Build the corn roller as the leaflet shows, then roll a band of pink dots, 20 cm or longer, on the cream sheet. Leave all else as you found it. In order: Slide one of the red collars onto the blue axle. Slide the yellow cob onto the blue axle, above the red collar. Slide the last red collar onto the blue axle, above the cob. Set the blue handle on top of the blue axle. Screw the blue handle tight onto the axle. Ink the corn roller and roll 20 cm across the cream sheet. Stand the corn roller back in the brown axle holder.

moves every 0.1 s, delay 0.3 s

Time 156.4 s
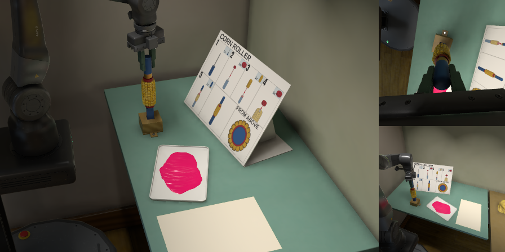C537 R471725632500600499592500540025e395620605

R500499499501556500500
R500499500500552500511
R500499500500533500500
hold
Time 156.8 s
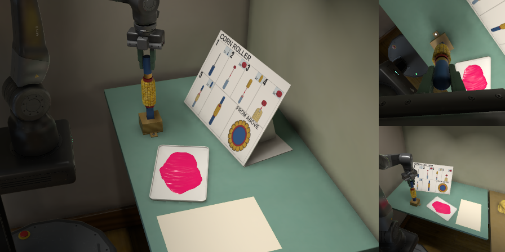C537 R470725632500600499595500468025e395620605

hold
R499499500
R499499500
R499499500500496500500
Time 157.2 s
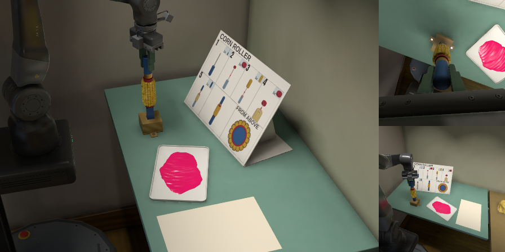C537 R471725632499600500568500426036e396620605

R499500499500477500500
R500500499500456500500
R500500499500446500500
R500499500500444500500
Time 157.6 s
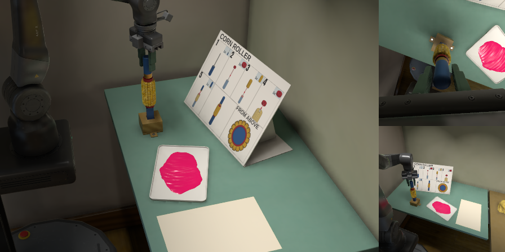C537 R470725632499600500569500428036e395620605

R499499500500444500500
R499500500500444500500
R500500499500444500500
R500500499500444500500
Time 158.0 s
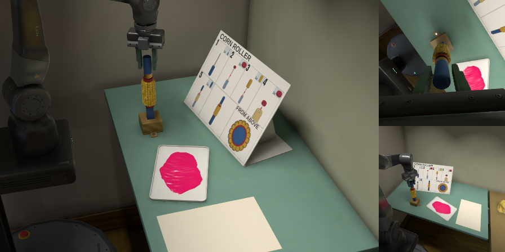C537 R471725632500600499600500493036e395620605

R500499500500445500500
R499499500500445500500
R500500500500444500500
R500500499500444500500
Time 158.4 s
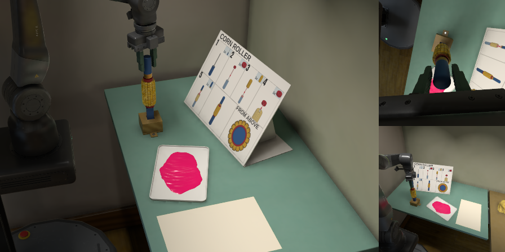C537 R471725632500600499564500577036e395620605

R500500500500444500500
R499499500500444500500
R499499500500444500500
R499500499500444500500
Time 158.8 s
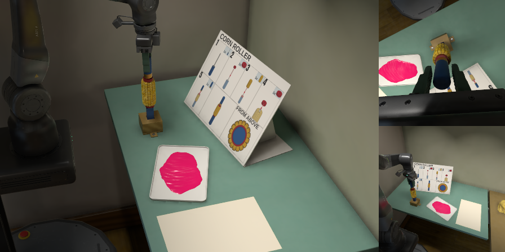C537 R471725632501600500487500599036e395620604

R500500499500444500500
R500500500500444500500
R500500500500444500500
R499499500500444500500
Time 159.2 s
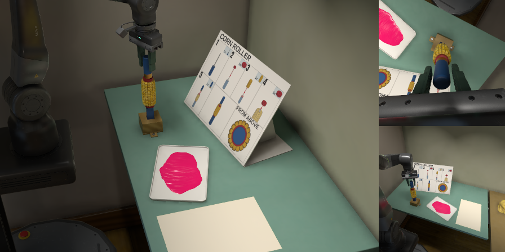C537 R470725632501600500417500556036e395620604

R499499499500444500500
R500500499500444499500
R500500500500445499500
R499499500500445500500
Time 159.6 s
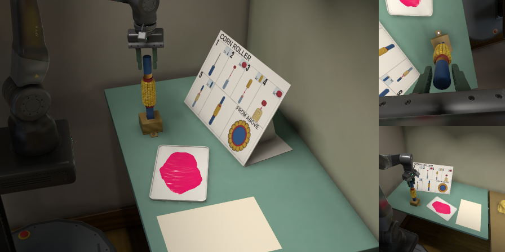C537 R471725632500600501401500486036e395620604

R499499500500444500500
R500500499500444500500
R500500499500444500500
R500500499500448500500
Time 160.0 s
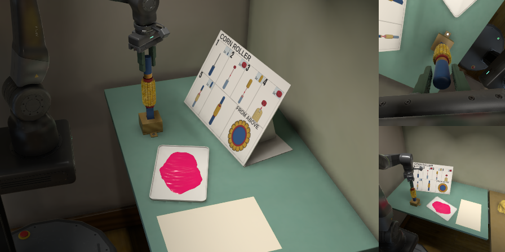C537 R470725632500600501444500417036e395620604

R499499500500467500500
R499499500500488500500
hold
hold
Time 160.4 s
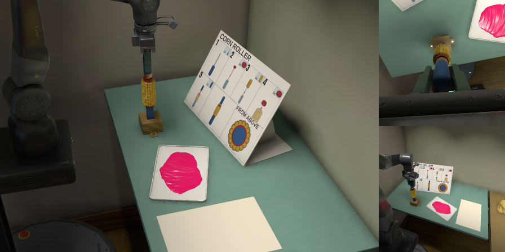C537 R471725632499600500528500404036e396620605

R499500499500500500481
hold
hold
hold
hold
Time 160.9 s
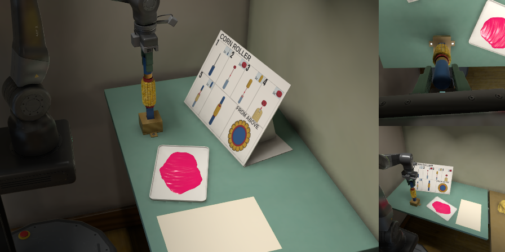C537 R470725632499600500532500405036e395620605

hold
R500500500500504500500
R500500500500524500500
R500500500500545500500
R500500500500554499500
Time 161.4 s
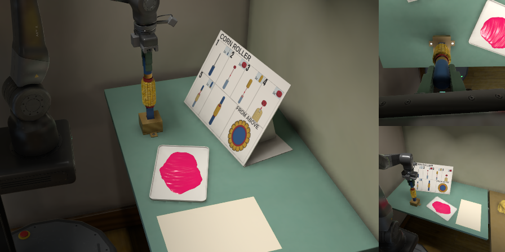C537 R470725632499600500530500405026e396620605

R500500500500555499500
R500500499500556499500
R500500499500556500500
R500500499500556500500
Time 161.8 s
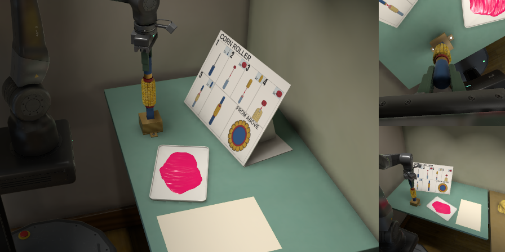C537 R470725632499600500458500409026e395620605

R500499499500556500500
R500499499500556500500
R500499500499556500500
R500499500499556500500
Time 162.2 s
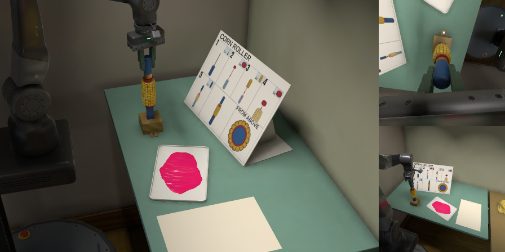C537 R470725632500600501404500470026e395620604

R499499499499556500500
R499499499500556500500
R499499499500556500500
R499499499499556500500
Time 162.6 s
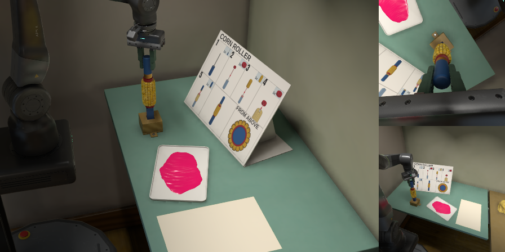C537 R471725632500600501414500551026e395620604

R499499499500556500500
R499499499500556500500
R499499499500556501500
R499499500500556501500
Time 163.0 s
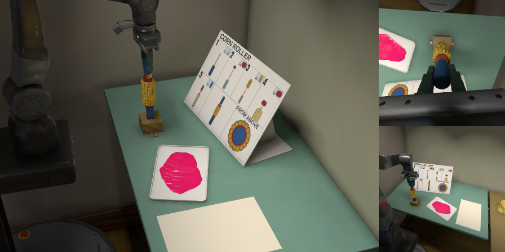C537 R471725632501600500470500596026e395620604

R499499500500556501500
R499499500500556501500
R499499499500556500500
R499499499500556500500
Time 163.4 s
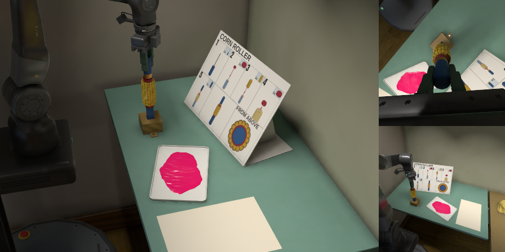C537 R471725632501600499560500580026e395620605

R499499500501556500500
R499499500500556500500
R499499500500556500500
R500499500501556500500
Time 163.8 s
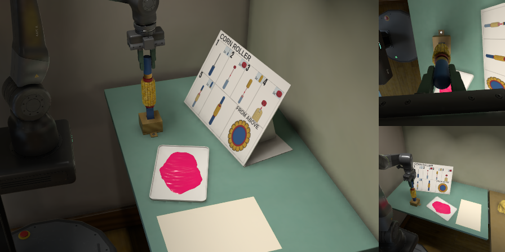C537 R471725632500600499598500519026e395620605

R500499500501552500510
R500499500500532500500
R499499500500512500500
hold
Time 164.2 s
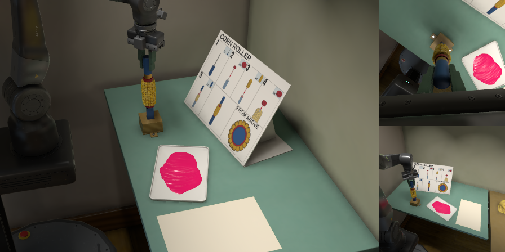C537 R471725632499600500575500434026e396620605

hold
hold
R500500499500496500500
R500499499500480500500
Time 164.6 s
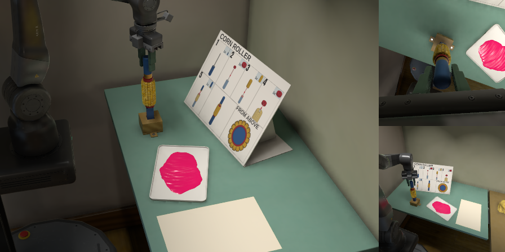C537 R470725632499600500567500426036e396620605

R500499500501462500500
R499500500501454500500
R499500499500453500500
R500500499500453500500
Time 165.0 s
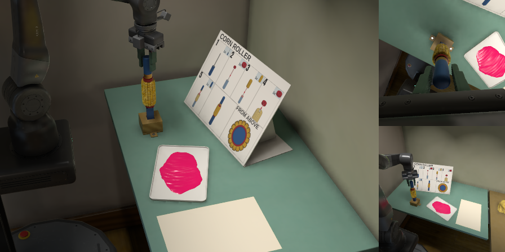C537 R471724632499600500586501449036e396620605

R500499500500452500500
R500499500500452500500
R499500500500453500500
R499500500500453500500
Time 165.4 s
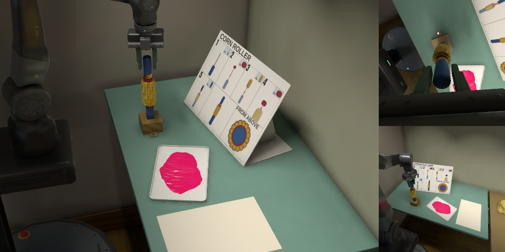C537 R471725632499600500599501517036e396620605

R500500499500452500500
R500499499500452500500
R500499500500456500500
R499500500500473500500
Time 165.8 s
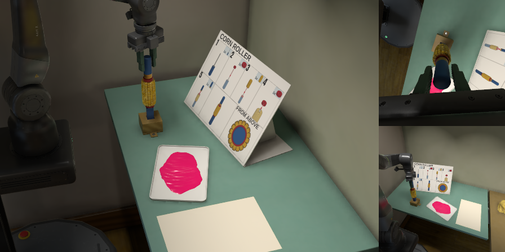C537 R471725632500600499563501578036e395620605

R499500500500490500500
hold
hold
R500500499500501500482
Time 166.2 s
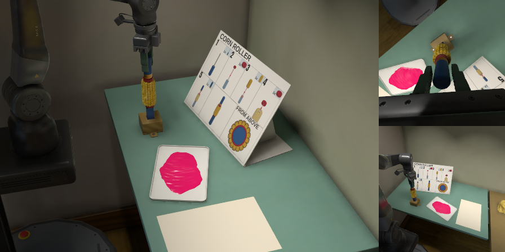C537 R470725632500600499526501597036e395620605

hold
hold
hold
R499499500500503500500
